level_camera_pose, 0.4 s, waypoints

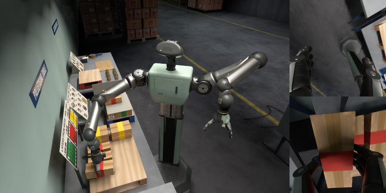R -350 1102 795, -1 100 -1, -17 0 98, 66, tips 0 -44 145, 23 40 147, 0 40 147, -23 40 146. L 424 813 827, 0 100 0, -96 0 30, 126, tips 0 76 145, 23 -74 147, 0 -74 147, -23 -74 147. Base. Camera 1364, -2 55 84, 100 3 0
R413775449499600499483500598066t500500500i500500500m500500500r500500500 L606703457500600500404500530126t500500500i500500500m500500500r500500500 B500500500

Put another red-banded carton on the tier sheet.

R406768477500600500524500597051t500517498i500490499m500490499r500490499
